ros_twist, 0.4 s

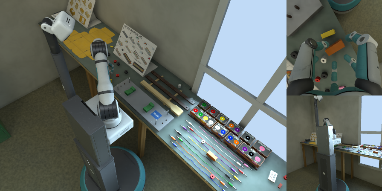R 377 495 68, 0 -18 -98, -5 98 -18, 60, tips 0 -36 147, 56 -18 146, 22 31 147, -23 31 146, -56 -19 146. Base. Camera -333 -663 1446, 44 44 -78, 73 -68 3

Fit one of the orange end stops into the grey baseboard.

twist: {linear: {x: 0.000, y: 0.000, z: 0.000}, angular: {x: 0.00, y: 0.00, z: 0.00}}
gripper: {position: 0.053}
thumb: {thumb_x: 0.000, thumb_y: 0.012, thumb_z: 0.000}
index: {index_x: -0.014, index_y: 0.005, index_z: 0.000}
middle: {middle_x: -0.004, middle_y: -0.007, middle_z: 0.002}
ring: {ring_x: 0.002, ring_y: -0.005, ring_z: 0.003}
little: {little_x: 0.016, little_y: 0.007, little_z: 0.000}
cmd_vel: {linear: {x: 0.000, y: 0.000}, angular: {z: 0.000}}
